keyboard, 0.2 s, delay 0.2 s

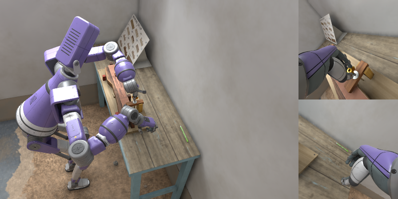R 67 1134 859, 0 100 0, 95 -1 32, 44, tips 15 17 124, 24 76 125, 6 76 125, -10 40 66. L -9 1174 1155, 0 100 0, -11 0 -99, 9, tips 15 -33 124, 23 -59 125, 5 -56 125, -10 -44 56. Base. Camera 2107, 5 72 70, 100 -7 0

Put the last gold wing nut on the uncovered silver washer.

L> f1 x9
